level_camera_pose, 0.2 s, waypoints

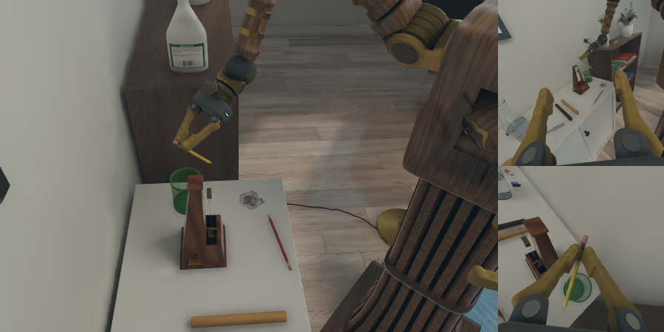R -134 584 695, -59 50 -64, -75 -3 66, 5. L 348 466 336, -78 5 62, 62 -4 79, 100. Camera 837, 1 68 73, 100 -2 0
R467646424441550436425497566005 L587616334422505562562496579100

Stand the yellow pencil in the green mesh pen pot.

R454647424429537440435499576005 L587616334422504562562496578100
